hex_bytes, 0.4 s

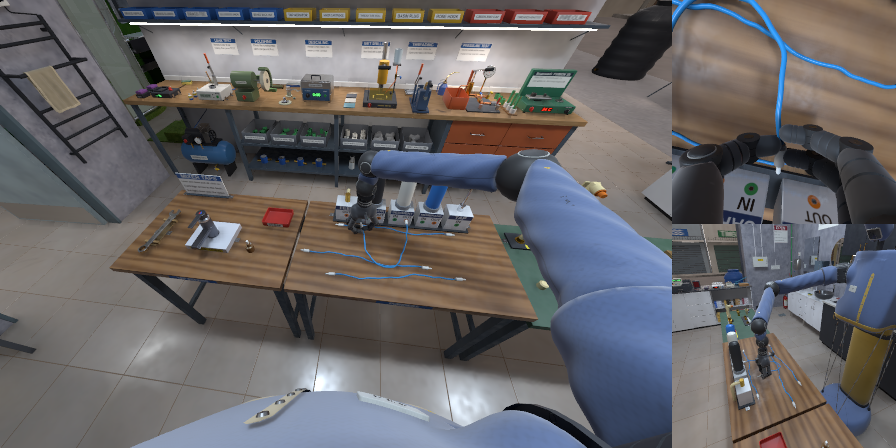R 115 793 688, 1 100 5, -100 1 -6, 0, tips 0 -15 159, 15 4 161, -15 10 161. Base. Camera 858, 0 74 68, 100 0 0

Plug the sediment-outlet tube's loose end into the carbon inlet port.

6CC6BA8B47EF7E0A10FFF8007B7847800841838800840838800800800
